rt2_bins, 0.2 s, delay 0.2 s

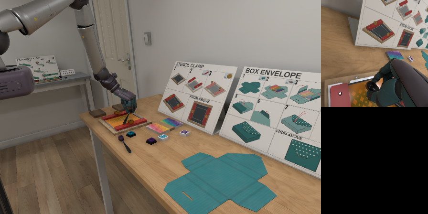R 560 91 49, 6 6 -100, 75 -66 0, 8, tips 15 30 125, 15 61 126, 6 44 65, -10 42 57, -21 41 52. Base. Camera 119 -914 419, 50 80 -32, 83 -55 -8

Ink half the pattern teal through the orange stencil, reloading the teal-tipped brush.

0 128 128 124 128 128 128 255 128 128 128 128 128 128 128 128 128 128 128 128 128 128 128 128 128 128
